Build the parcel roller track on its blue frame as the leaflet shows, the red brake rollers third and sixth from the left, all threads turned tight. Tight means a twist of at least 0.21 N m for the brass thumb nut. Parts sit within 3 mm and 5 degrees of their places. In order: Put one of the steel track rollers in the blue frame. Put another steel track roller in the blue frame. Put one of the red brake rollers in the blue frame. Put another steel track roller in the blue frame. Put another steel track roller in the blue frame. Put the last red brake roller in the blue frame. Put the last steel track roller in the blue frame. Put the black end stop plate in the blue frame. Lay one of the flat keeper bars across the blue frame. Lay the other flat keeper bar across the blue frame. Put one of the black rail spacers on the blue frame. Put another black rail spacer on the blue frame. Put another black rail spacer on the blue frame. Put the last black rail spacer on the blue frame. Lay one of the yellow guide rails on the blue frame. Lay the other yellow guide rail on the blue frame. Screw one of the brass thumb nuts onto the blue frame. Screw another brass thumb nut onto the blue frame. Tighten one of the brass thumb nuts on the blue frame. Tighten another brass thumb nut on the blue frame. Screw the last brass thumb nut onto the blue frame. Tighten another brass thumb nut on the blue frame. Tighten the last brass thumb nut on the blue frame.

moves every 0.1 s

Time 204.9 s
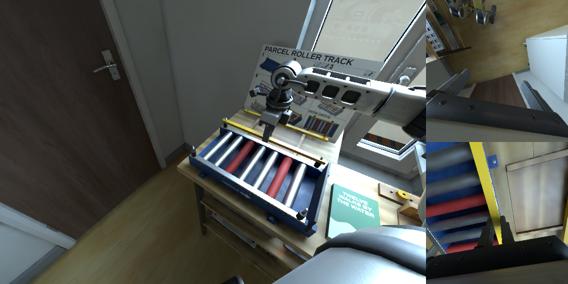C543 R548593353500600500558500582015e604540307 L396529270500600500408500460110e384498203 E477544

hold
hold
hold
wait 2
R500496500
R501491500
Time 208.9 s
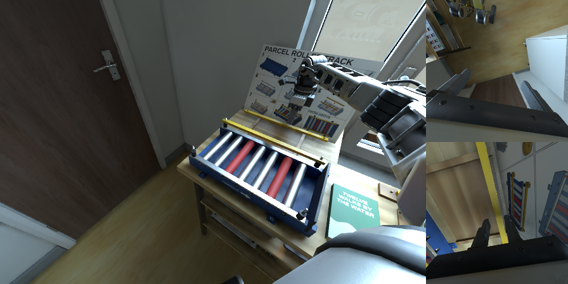C543 R582599389500600500558500582031e592542316 L396529270500600500408500460110e384498203 E477544

R480513514
R488517508
R495516504
R499514501
R500509500
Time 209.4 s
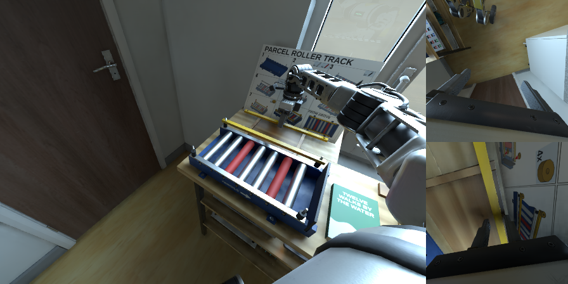C543 R577607392500600500558500582031e583545321 L396529270500600500408500460110e384498203 E477544

R500504500
hold
hold
R500500500500500500469
hold
hold
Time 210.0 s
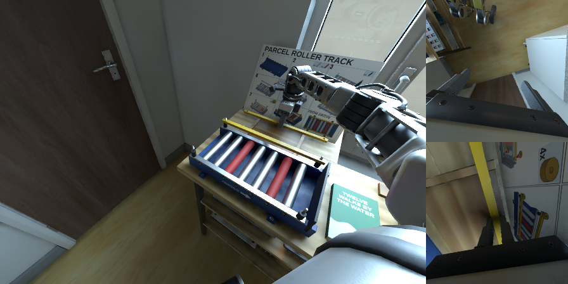C543 R577608392500600500558500582015e583545321 L396529270500600500408500460110e384498203 E477544

hold
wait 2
R500496500
R500490500
R500478499
R499466498
